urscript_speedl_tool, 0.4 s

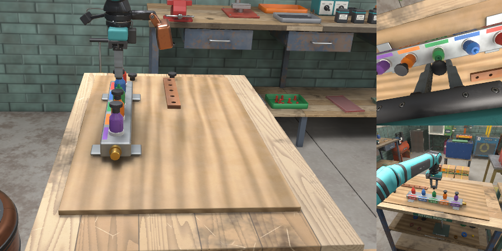R -166 365 1193, 0 100 0, -10 0 100, 28. Camera 525, 2 40 92, 100 -5 0

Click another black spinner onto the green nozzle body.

speedl(in_tool([0.001, -0.002, 0.009, 0.00, 0.00, 0.00]), a=5)
rq_move(214)
